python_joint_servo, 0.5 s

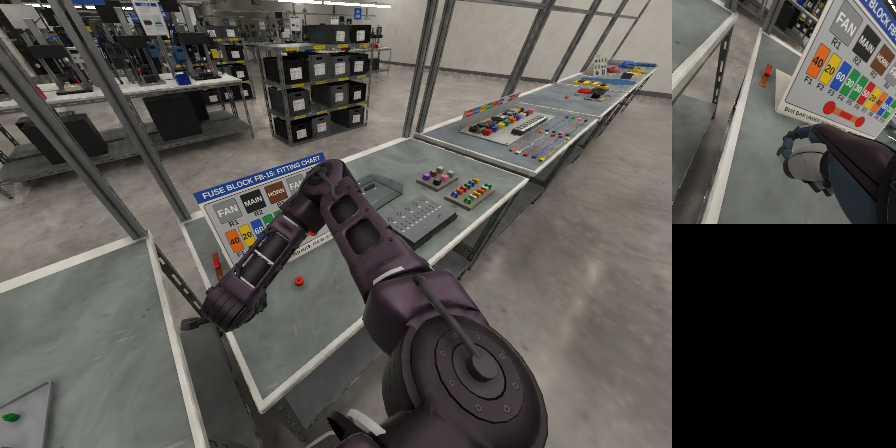R joints 93 35 -123 122 51 -81 139, 434 -120 58, -7 13 -99, 76 -64 -14, 0, tips 28 65 79, 24 93 102, 4 34 54, -8 32 49, -19 31 45. Torso joints 763. Base. Head -49 41. Camera 106 -66 592, 50 -56 -66, -75 -66 0
arm.servo_j([1.628, 0.604, -2.144, 2.131, 0.893, -1.417, 2.430])
arm.gripper.move(0.000)
arm.move_thumb(0.028, 0.065, 0.079)
arm.move_index(0.024, 0.093, 0.102)
arm.move_middle(0.004, 0.034, 0.054)
arm.move_ring(-0.008, 0.032, 0.049)
arm.move_little(-0.019, 0.031, 0.045)
torso.move(0.763)
base.move(0.000, 0.000, 0.000)
head.move(-0.849, 0.719)

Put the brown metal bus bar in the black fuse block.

arm.servo_j([1.705, 0.199, -2.288, 1.619, 1.265, -1.376, 2.508])
arm.move_thumb(0.028, 0.065, 0.080)
arm.move_index(0.024, 0.092, 0.102)
arm.move_middle(0.005, 0.033, 0.053)
arm.move_ring(-0.008, 0.031, 0.050)
torso.move(0.760)
